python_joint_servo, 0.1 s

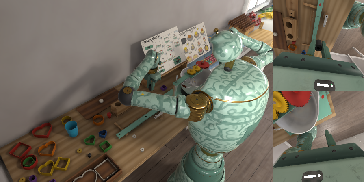R joints 126 104 -98 136 -133 141 -5, 254 -420 1118, 0 1 -100, -25 -97 -1, 42. L joints 98 41 -79 116 -127 125 -59, 406 159 1117, 0 0 -100, -100 1 0, 20. Torso joints 373. Base. Camera -276 908 1943, 56 -52 -65, -68 -74 0
right.servo_j([2.194, 1.815, -1.717, 2.376, -2.326, 2.456, -0.088])
right.gripper.move(0.042)
left.servo_j([1.711, 0.719, -1.379, 2.025, -2.213, 2.188, -1.026])
left.gripper.move(0.020)
torso.move(0.373)
base.move(0.000, 0.000, 0.000)

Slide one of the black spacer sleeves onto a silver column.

right.servo_j([2.194, 1.813, -1.719, 2.374, -2.325, 2.454, -0.086])
left.servo_j([1.711, 0.718, -1.380, 2.022, -2.213, 2.188, -1.028])
left.gripper.move(0.001)
base.move(0.001, -0.048, 0.002)
